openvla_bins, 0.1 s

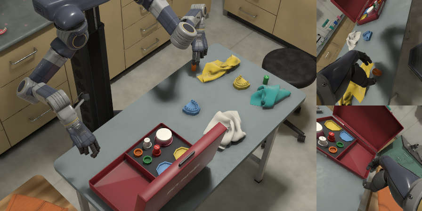R -268 171 1705, 0 67 74, 74 50 -45, 38, tips 15 20 124, 24 74 125, 6 73 125, -10 40 66, -22 39 60. L 184 -235 2201, -1 67 74, -4 -74 67, 49, tips 15 -15 124, 24 -79 126, 7 -79 126, -10 -40 66, -21 -39 59. Base. Camera 2353, 0 -67 -74

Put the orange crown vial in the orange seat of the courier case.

128 128 128 128 128 128 102 128 128 128 128 128 128 128 128 128 128 128 128 128 128 128 128 129 129 128 128 128 130 128 128 128 128 128 128 128 128 128 128 128 128 128 128 128 128 128 128
